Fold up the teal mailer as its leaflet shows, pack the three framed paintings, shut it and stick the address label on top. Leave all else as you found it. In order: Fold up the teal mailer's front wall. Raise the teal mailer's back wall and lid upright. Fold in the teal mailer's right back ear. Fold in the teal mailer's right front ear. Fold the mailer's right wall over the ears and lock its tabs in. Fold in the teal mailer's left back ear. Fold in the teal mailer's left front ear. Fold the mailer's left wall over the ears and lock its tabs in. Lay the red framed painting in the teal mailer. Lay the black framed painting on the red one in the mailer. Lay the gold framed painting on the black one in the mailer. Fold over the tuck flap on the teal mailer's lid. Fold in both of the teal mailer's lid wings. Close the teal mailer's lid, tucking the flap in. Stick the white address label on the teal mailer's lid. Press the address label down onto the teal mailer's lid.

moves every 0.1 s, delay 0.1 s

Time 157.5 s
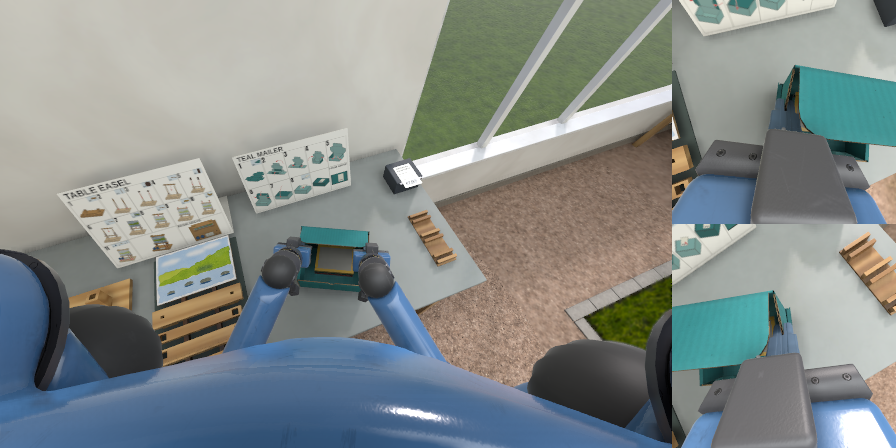C560 R525681332508572569599501488002e566650227 L475681337505573569600500492002e435648226

R497511489514505501500 L500510489514495496500
R499512488516502500500 L499512488516499497500
R500513488516500499500 L498512488516500499500
R500513490515499499500 L498512490515501499500
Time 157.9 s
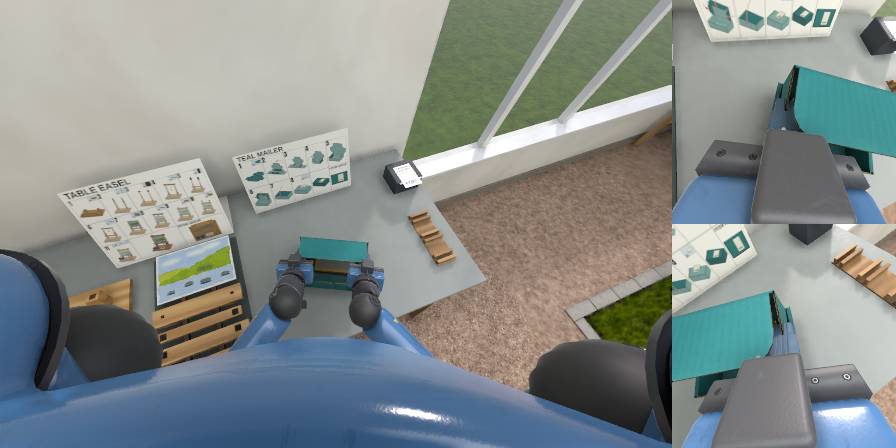C560 R524685328512556582599503484002e573648224 L475685333505556583600497496002e427644221

R500511493512499499500 L498511493512501499500
R500509495509500499500 L500508495509500499500
R500505497504500500500 L501504497
L500501499501500500500
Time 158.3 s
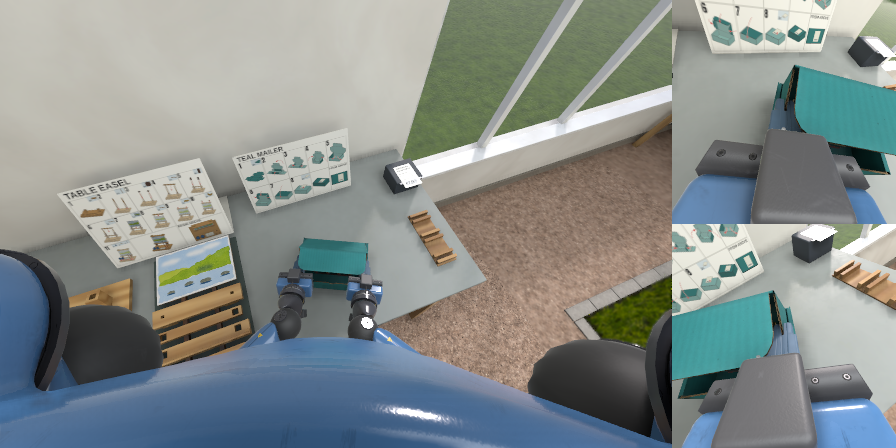C560 R524689325512540591599503486002e578647224 L474689330507540591600497494002e420642219

hold
hold
R501501500499500501516 L501500500500500500516
hold
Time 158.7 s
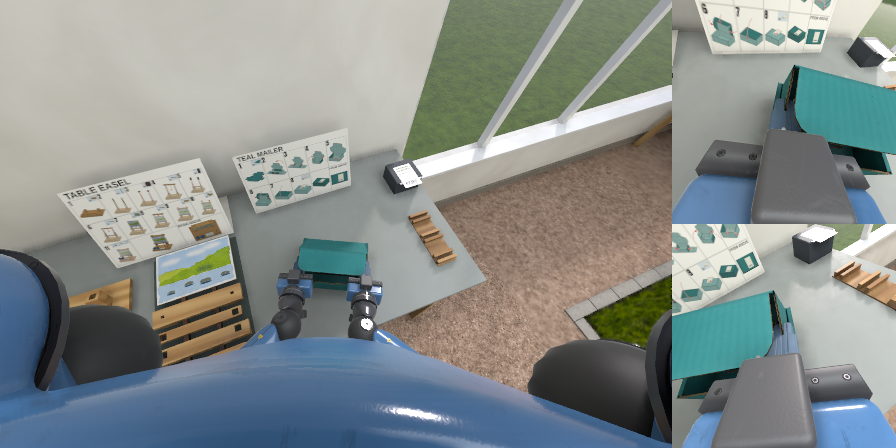C560 R524689325511540591599504486002e579647224 L474689330507540591600497494002e419642220

hold
hold
hold
R500500500
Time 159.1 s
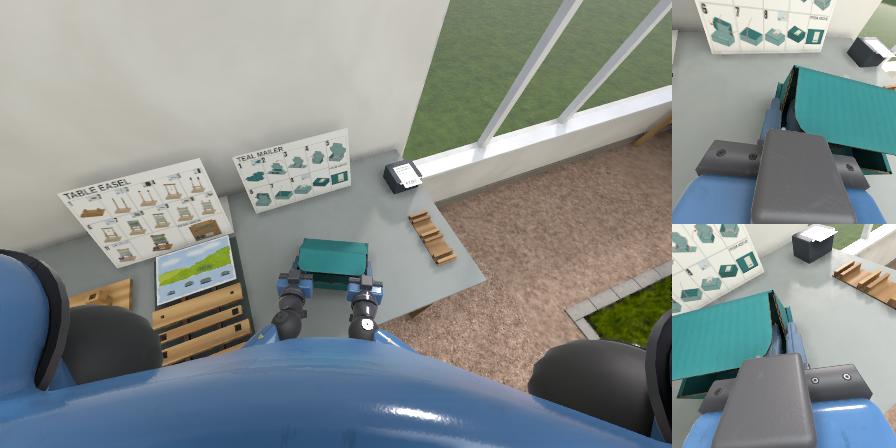C560 R524689325511541591599504486017e579647224 L474689330507540591600497494018e419642220

R500499500500499500500 L500500500499501500500
R500499500500493500500 L499501500499507500500
R500499498499488500500 L498500498499512500500
R503496490494488500500 L495494491494508501500
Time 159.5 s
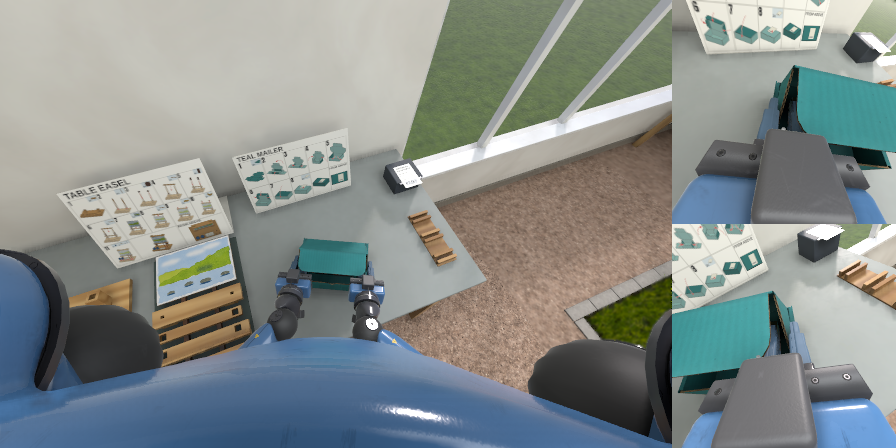C560 R524689325503542591600504495018e581645219 L474690330515542589599497484018e423640214

R505492482488490500503 L493490484489503502503
R508491480485492501500 L491491481486502503500
R514493484485495503500 L484494487486500503500
R520496489486498505500 L479496493487498502500
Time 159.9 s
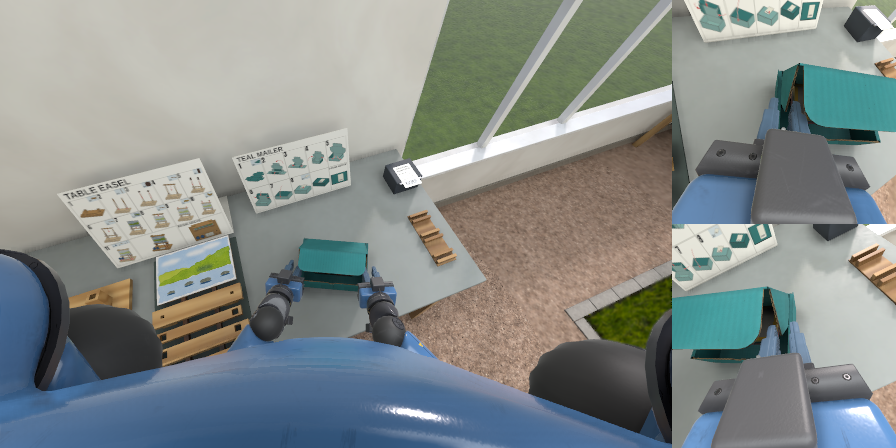C560 R528686318491559580600507506019e582641208 L469686324516558580598498482018e426637206

R523497491487499506500 L477496495487497502503
R523497494487499506479 L478495495487498504519
R521499501486499506500 L483490496487503506500
R517502512485498507500 L489484498487510508500
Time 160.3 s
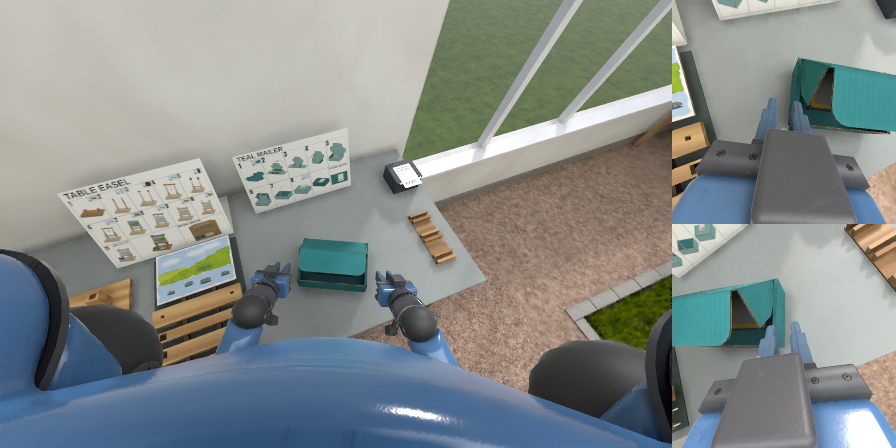C560 R537685315485571568599516505021e570639198 L460684322511572569599500485021e435637203

R514508530482495510500 L498477500487518511500
R514512545478494513500 L506473502488525514507
R514513551477494513500 L512472504489528515500
R511513550478494512500 L516473504490529515500
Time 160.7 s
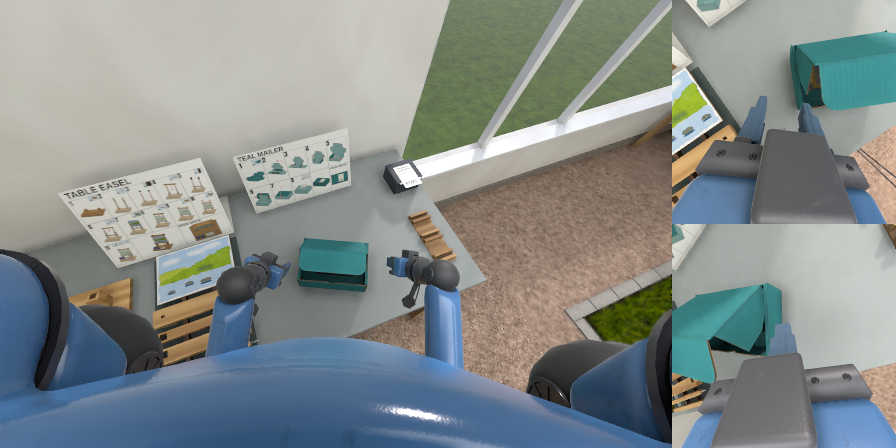C560 R545689332465584541593536504000e553651230 L462671321515586548586513450047e444646217

R502514546480496510500 L523477502493529516500
R490517542482497508500 L531482501496529517500
R477521539484498505500 L540488500499530517500
R468524537487500503500 L548494501502530517500
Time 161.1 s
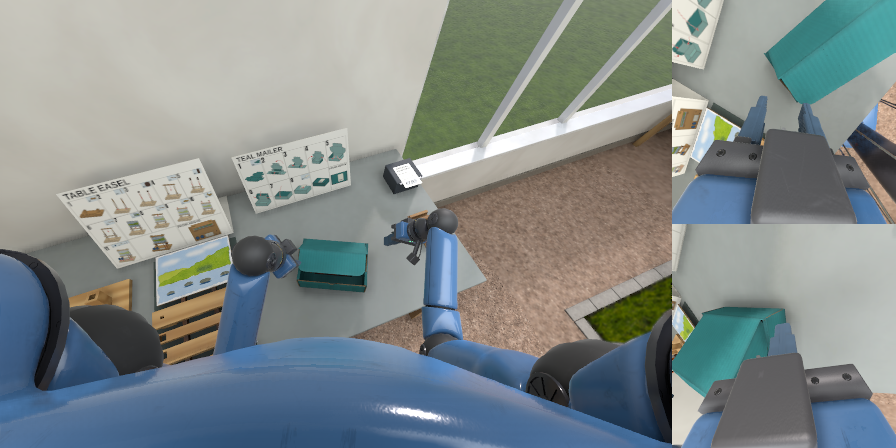C560 R541697352452587514587549497000e558649264 L475663322511592537550527418047e441651237

R464525527490500502500 L552497502503530516500
R464524514494500501500 L552497503503529515500
R465523501498501501500 L546497503503525513500
R466521492500501500500 L539497501503521511500
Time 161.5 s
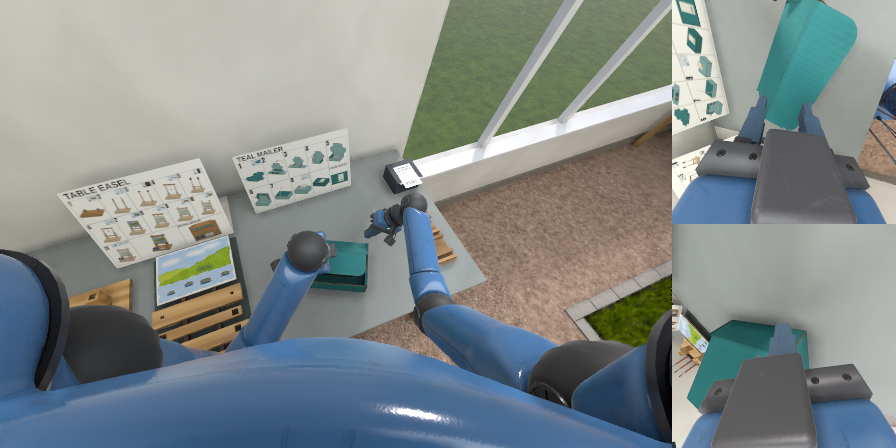C560 R526708359449586504586551492000e555645277 L496662322505592538504538407047e448652251

R477513492 L524498499502513507500
L508499499501505502500
hold
R500501499500500500500
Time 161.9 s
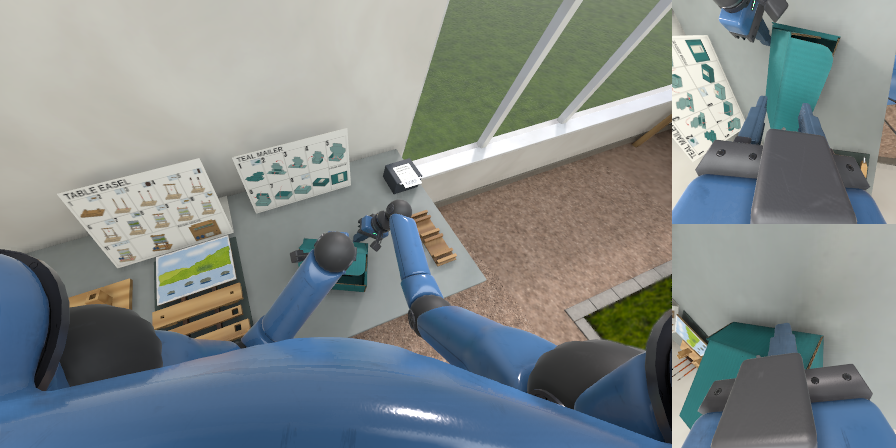C560 R520711358450586505586550491000e553646277 L502662322504592539490539409047e451652255

hold
hold
hold
hold
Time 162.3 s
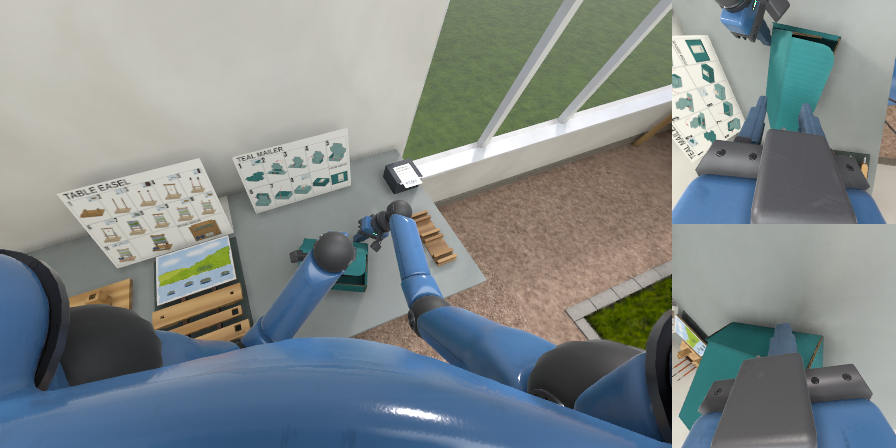C560 R520711357450586505586550491000e553646276 L502662322504592539491539408047e451652254

hold
hold
R500500497 L500510503501500500500
R500500493 L500520506
R499499492 L499523505
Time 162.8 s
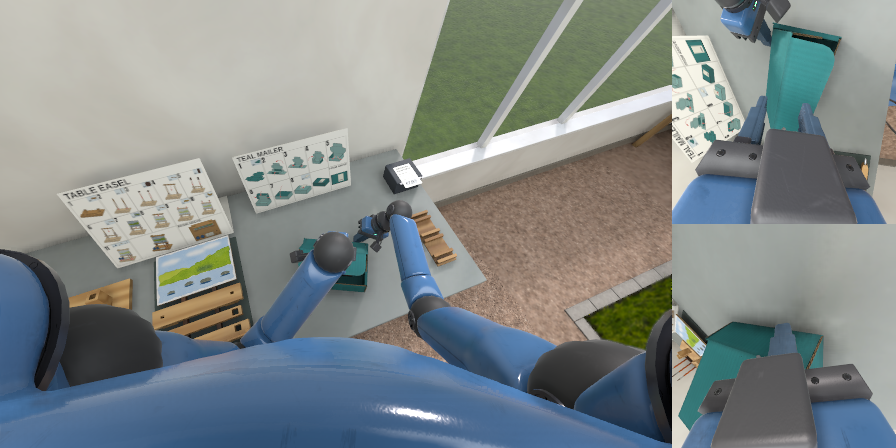C560 R520711356450586505586550491000e553646274 L502665323504592540491540409047e450652253

R498499493 L500523503499500500500
L500523504497500500500
L500522505497500500496
L500523503
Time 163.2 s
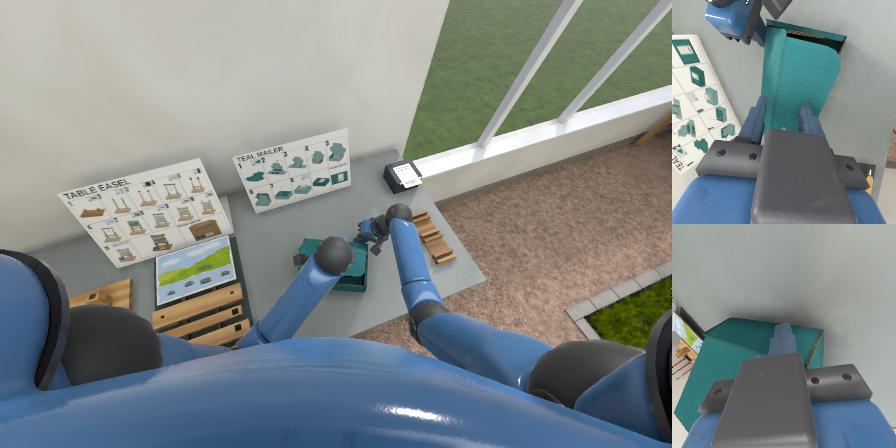C560 R519711354450586505586550492000e553647273 L503674325504593538491538408047e448652252

L500524501
L499522498504500500500
L499521495508500499500
R500500499 L499521493511500499500
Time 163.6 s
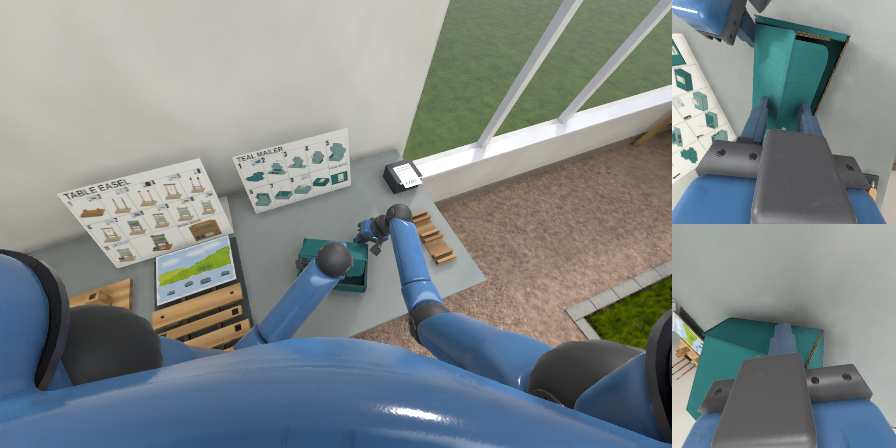C560 R519711354450586505586550491000e553647273 L502685325504592540491540409044e443652247

R500500499 L499520493513500499500
L499520493516500499500
L500518492515500499511
L500511492502500499500
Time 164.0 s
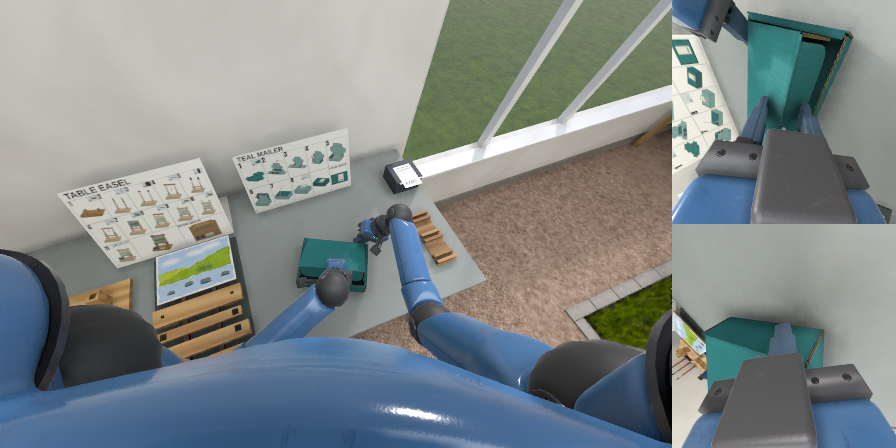C560 R519711354450586505586550491000e553647273 L502694322505581558491558419045e433650241

L500505493488500500518
L500502494482500501500
L500503493481500502500
L499506492481500502500
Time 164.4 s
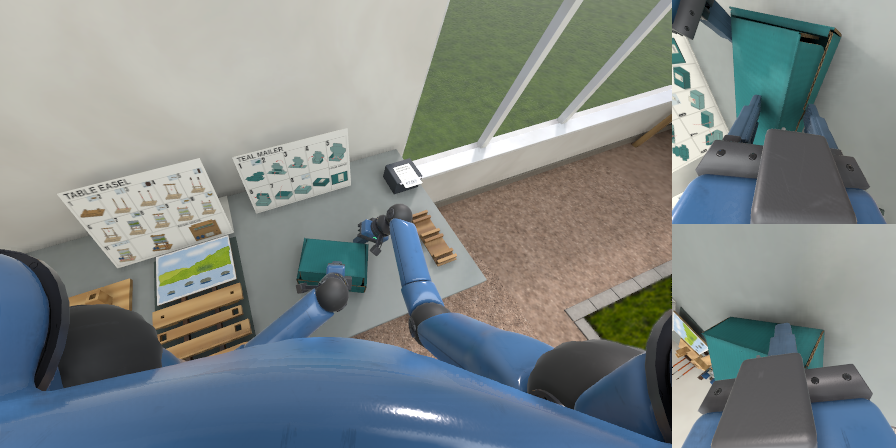C560 R519711354450586505586550491000e553647273 L502696319505590544491544411063e438651243

L499510492481500502500
L499512494486500501500
L500514496491500501500
L500514497494500501500
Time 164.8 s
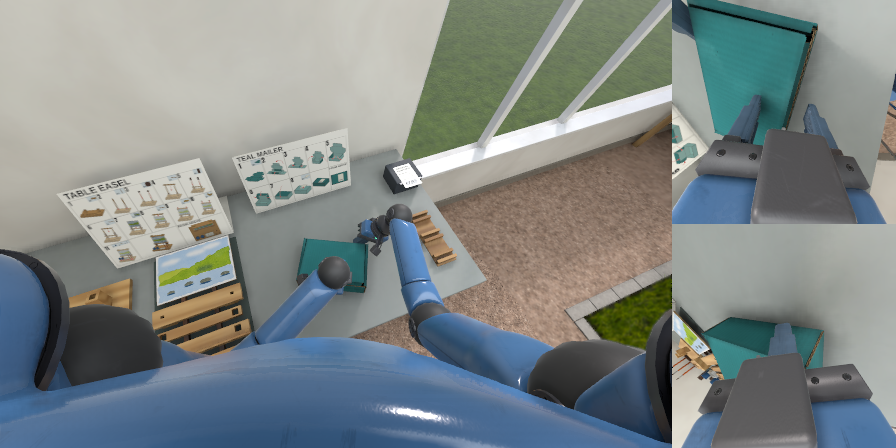C560 R519711354450586505586550491000e553647272 L501700316503597523490523403063e443652247

L500511498
L499506499499500500500
hold
hold
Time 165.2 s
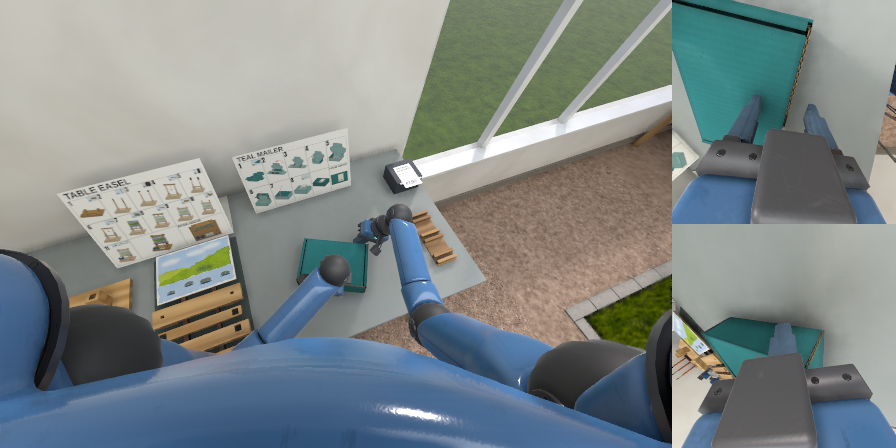C560 R519711354450586505586550491000e553647273 L502704315502598518490518402063e444652248

R506496508503496498540 L498485501499500500460
R513491515508492496500 L494471503499500498460
R524484513516485492500 L486472511499500495460
R533478507522478488500 L476480517498501493500
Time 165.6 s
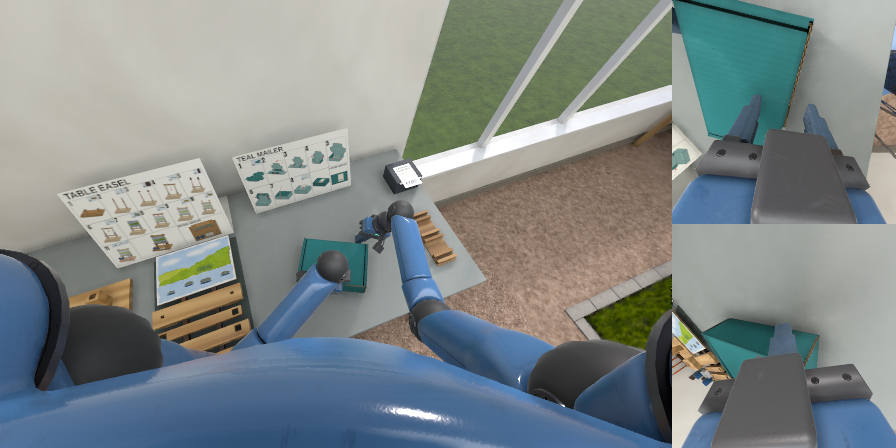C560 R522709358452587507588548499000e554646274 L500698316503598517490517402063e445652248

R536474504525476486500 L467483522497501490460
R536473505526475486500 L462484525497502488460
R537475510525475485500 L460484527497502488471
R537479516524476484500 L459484528497501488500
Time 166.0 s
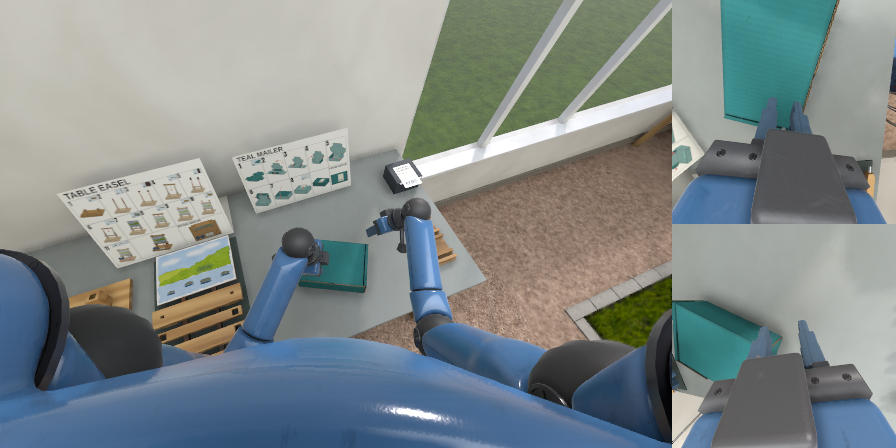C560 R540697361466590528585517550040e556650265 L485689327521597511490514401007e447652248

R538484524523476483500 L461484528497501489500
R539487530523475482500 L464485526497502490500
R539489534523476481500 L469487522497502491500
R539490536523476481500 L474489517497501492500
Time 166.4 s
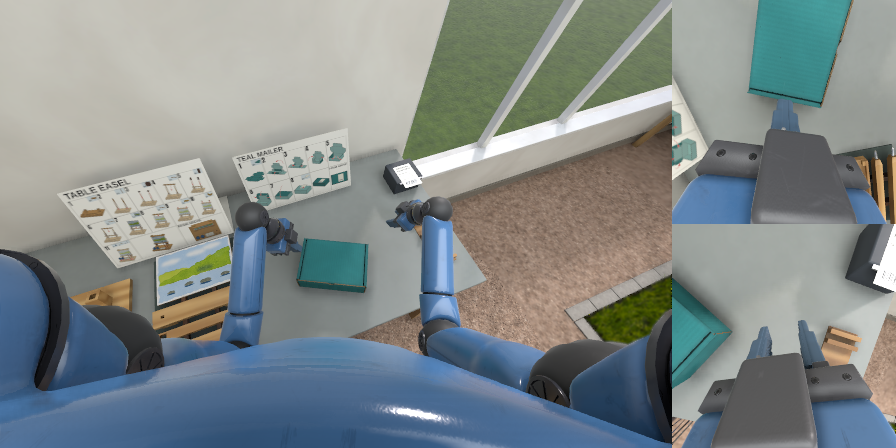C560 R555691370474585545564480575040e558649264 L470683337536593507490511401000e448652257

R538489536523476481500 L485493510
R538488536524477480500 L495498503500500499500
R538489535524477481500
R536490535522477481500
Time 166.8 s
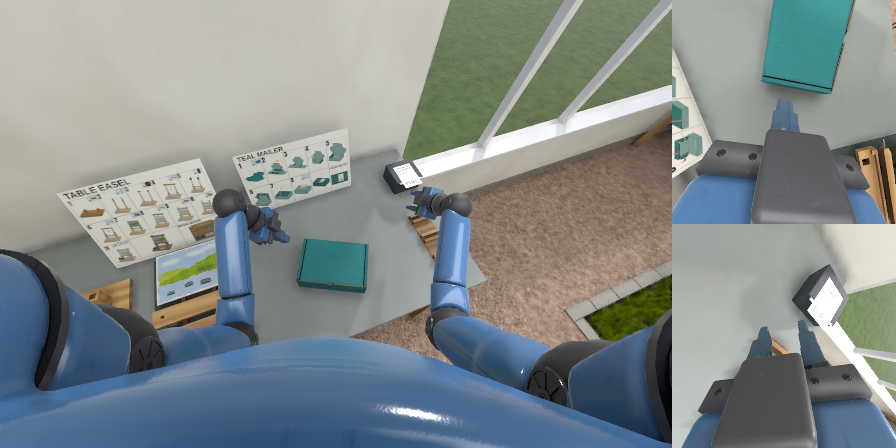C560 R572686385478573564522439576040e563647271 L463680342543590504490509401000e446651264

R529494534519481484500
R519499533515485488500
R505507531509491493500
R495511527
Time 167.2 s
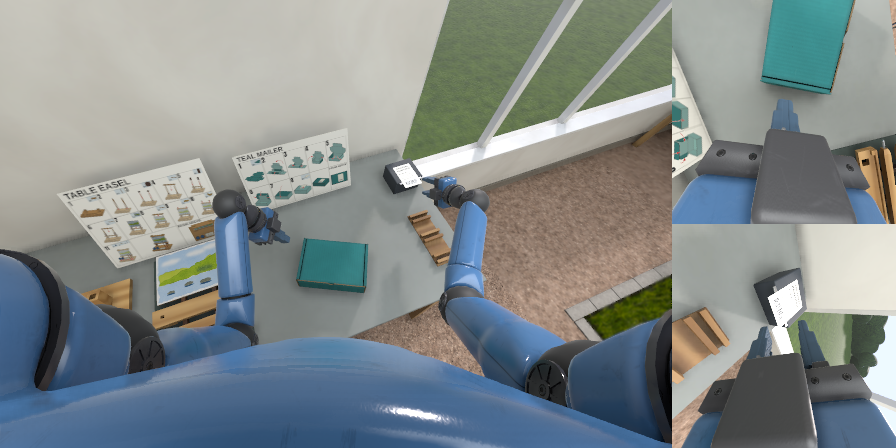C560 R585684402472558577482419555040e572640285 L462680342543590504490509401000e446651264

R494508515
R497502504500500500500
hold
hold
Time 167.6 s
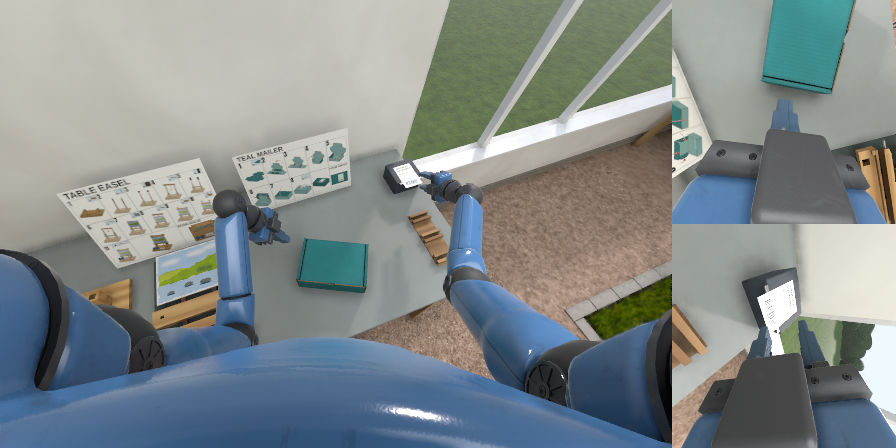C560 R584687408472557577481418554040e573637289 L463680342543590504490509401000e446651264

R499500500
hold
R500503500 L500502501
R500509500e500508500 L500508500e500508500
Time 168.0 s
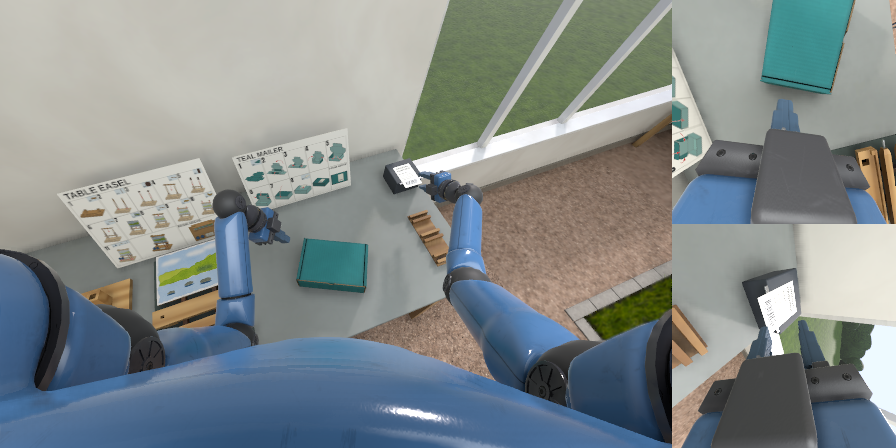C560 R583687408472557577481418554040e573637289 L463680342543590504490509401000e446651264

R500516500e500517500 L500516500e500517500
R500519500e500521499 L500519500e500521500
R500516500e500518499 L500516500e500517501
R500509500e500510499 L500509500e500510500
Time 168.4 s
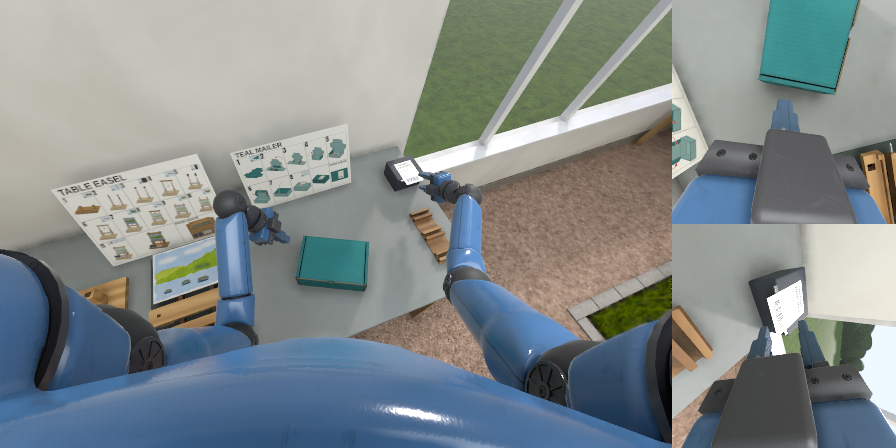C560 R584687408472557577481418554040e573637290 L463681342543590504490509401000e446651264

hold
hold
R500500499 L500500499
hold
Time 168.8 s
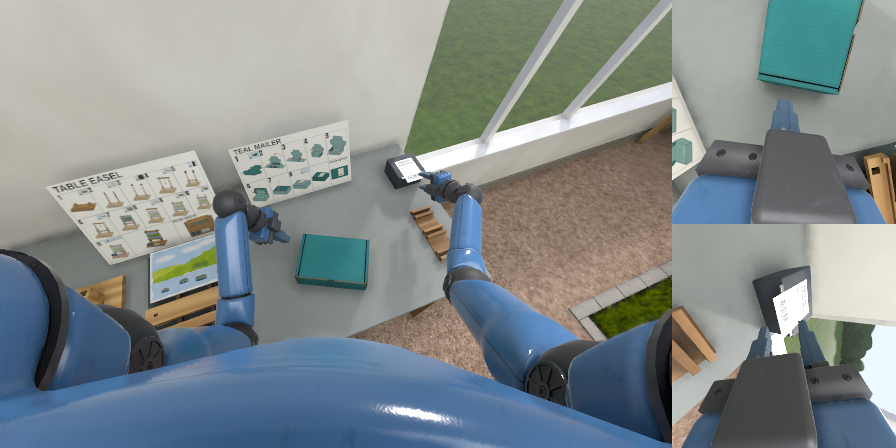C560 R584687408472557577481418554040e573637289 L463680342543590504490509401000e446651264

hold
R497504506
R493511515500500499500
R492513520
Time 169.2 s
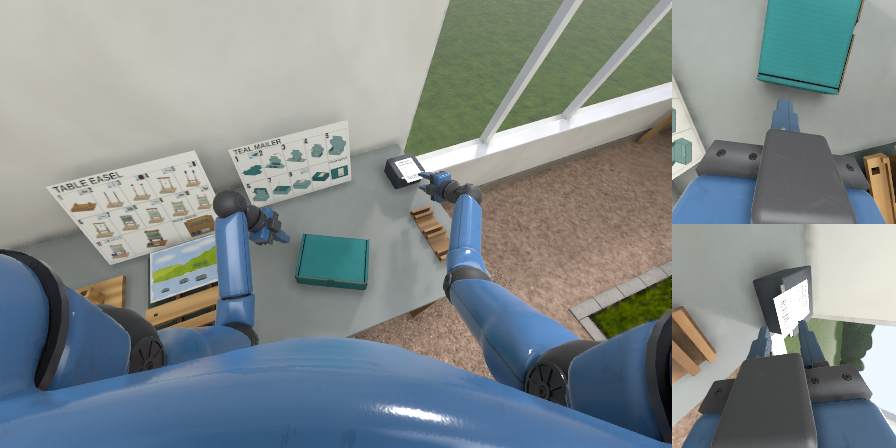C560 R583689410472557577481418554040e573635293 L463680342543590504490509401000e446651264

R493513518500500500460
R496507512
R499499504
R500496500
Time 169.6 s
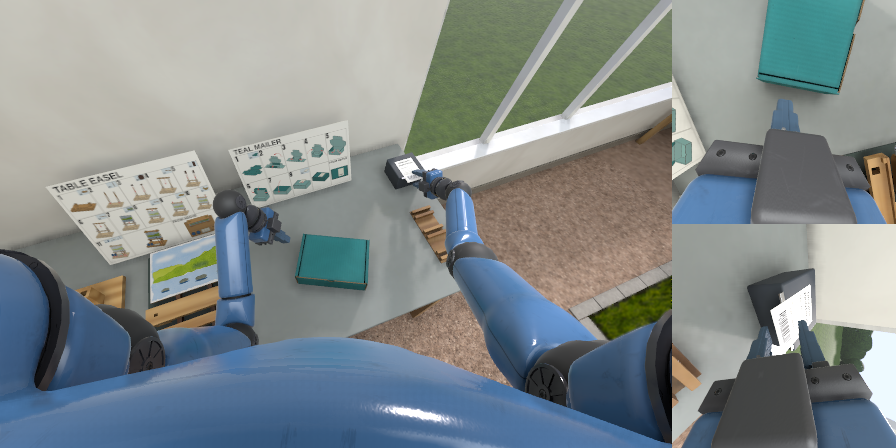C560 R580693416472557577481418554027e574628301 L463680342543590504490509401000e446651263

R500497499
hold
R500503498499501499500
hold
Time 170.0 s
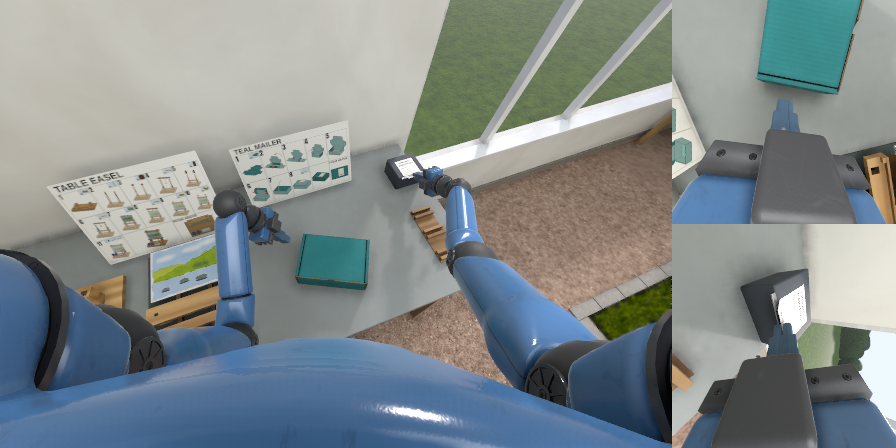C560 R580691418472556578481417553001e574628301 L463680342543590504490509401000e446651264

hold
R501503496
R502490493499500500500
R503474487501500500500
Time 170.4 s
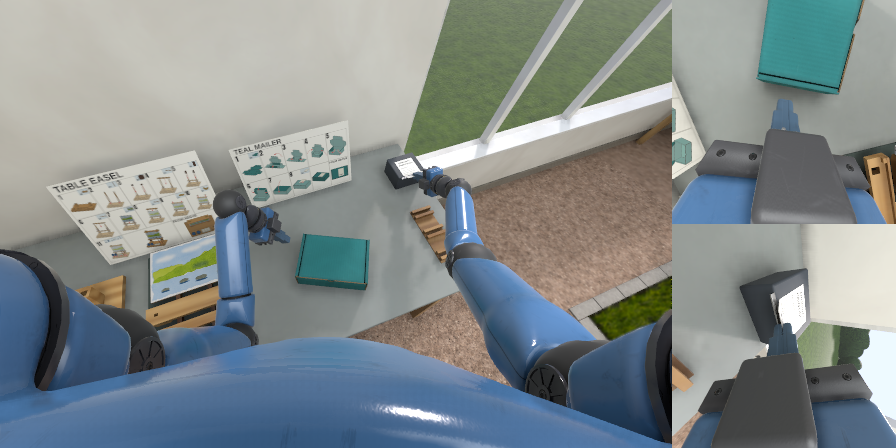C560 R580690417472556578481417553000e574629300 L463680342543590504490509401000e446651264

R500468482502502500500
R494474476501504501500
R485482466501507501500
R478488457500510500500
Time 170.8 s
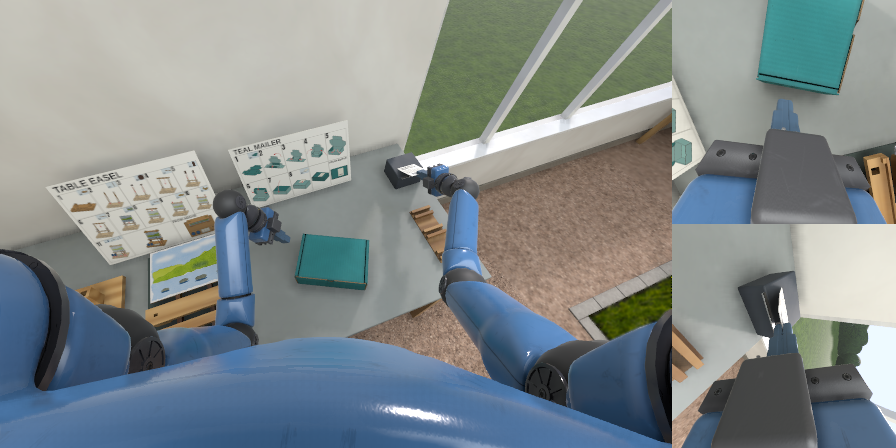C560 R579678408476555580484416552000e567642282 L463680342543590504490509401000e446651264

R474490451500511500500
R473489449501512500500
R473490448501512500500
R473490448500512501500
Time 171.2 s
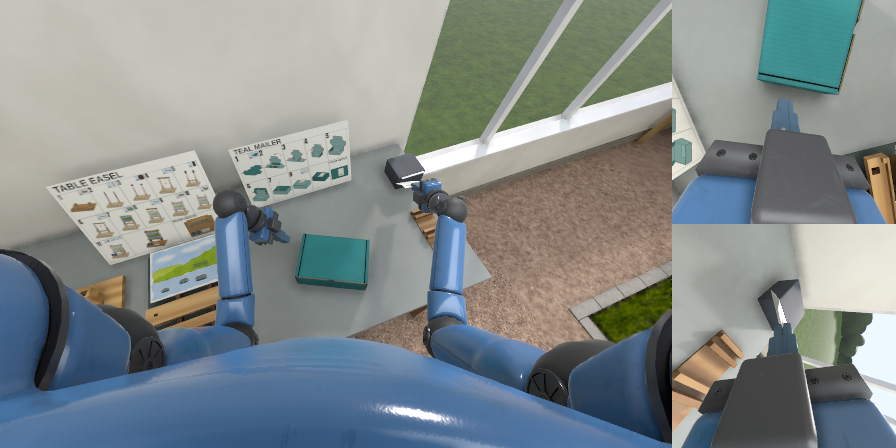C560 R568674386491555583493416554000e557651256 L463680342543590504490509401000e446651264

R472490449500512501500
R470491450500512500500
R465494452499509500500
R459496456499507500500
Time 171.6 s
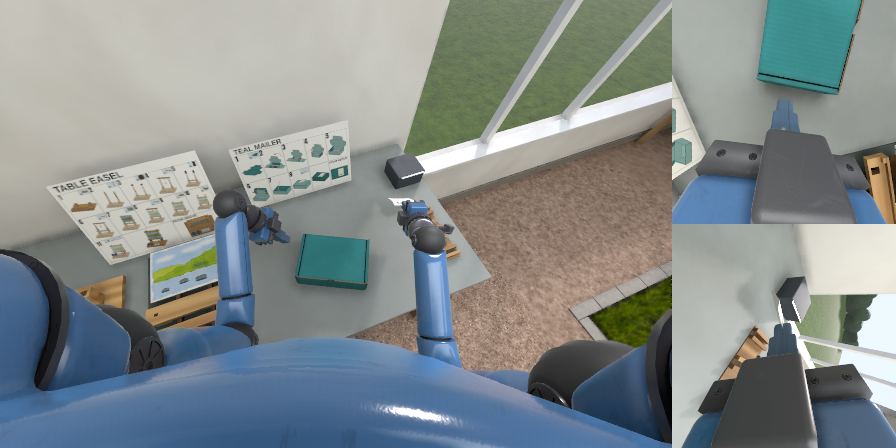C560 R555669363506555583503417555000e556652234 L463680342543590504490509401000e446651264

R454498462498504500500
R450500466498502501500
R447502469497500501500
R446503471
